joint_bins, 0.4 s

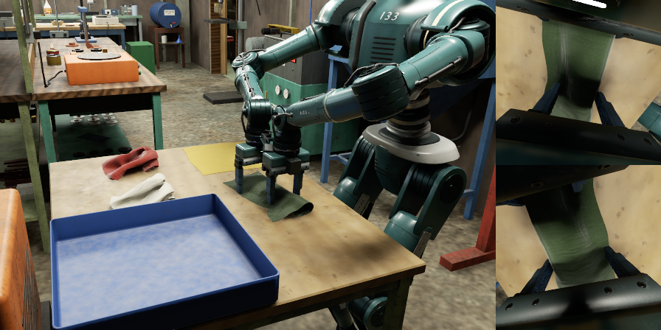R joints 64 24 -92 97 64 -81 -20, 401 -58 13, 0 -1 -100, 99 10 0, 94. L joints 78 21 -111 103 72 -69 3, 374 48 21, 2 1 -100, -100 -8 -2, 66. Torso joints 434. Base. Camera 873 958 518, -37 -85 -37, -92 40 2

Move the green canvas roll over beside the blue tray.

128 128 128 128 128 128 128 218 126 128 128 126 128 130 126 153 128 128 128 128
